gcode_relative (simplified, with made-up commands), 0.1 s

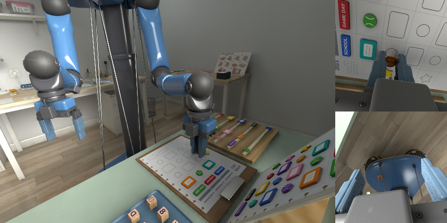R 500 -27 116, 0 0 -100, 0 -100 0, 94. L 493 404 39, 0 0 -100, -71 -71 0, 19. Base. Camera 936 339 362, -93 -6 -37, -5 100 -5

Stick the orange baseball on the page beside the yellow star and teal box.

T2 G91 G1 X0.1 Y0.2 Z-5.8 A0.0 B0.0 C0.0 S0.4
